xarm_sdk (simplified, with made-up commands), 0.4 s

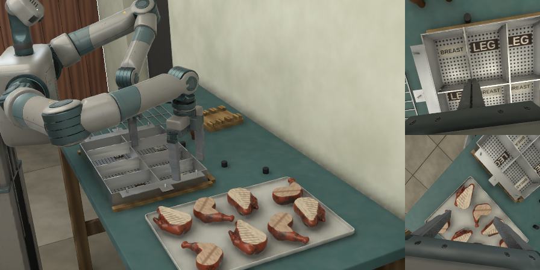R 561 -452 199, 0 0 -100, 56 83 0, 128. L 385 61 59, 0 1 -100, 32 -95 0, 2. Base. Camera 491 -1890 929, 7 91 -40, 99 -10 -5
right.set_servo_cartesian([560.5, -452.0, 198.6, 179.9, 0.1, 145.7])
right.set_gripper_position(850)
left.set_servo_cartesian([385.3, 60.5, 58.7, -179.7, -0.2, 18.8])
left.set_gripper_position(16)
base.move(0.0, 0.0, 0.0)

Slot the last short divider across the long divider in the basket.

right.set_servo_cartesian([560.4, -451.8, 198.7, 179.9, 0.1, 145.7])
left.set_servo_cartesian([385.2, 61.3, 43.6, -179.7, -0.1, 18.8])
left.set_gripper_position(3)
base.move(0.1, 0.0, 0.0)
